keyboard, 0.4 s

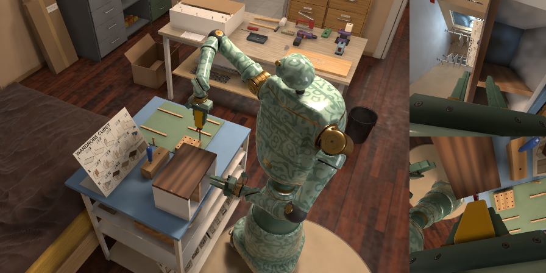R -24 1167 1349, -2 100 -2, -87 -1 50, 42. L 37 1379 1139, -90 0 44, 0 100 1, 34. Base. Camera 1562, 0 69 72, 100 0 0

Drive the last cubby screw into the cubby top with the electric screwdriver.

R> d1 f6 s4 x10
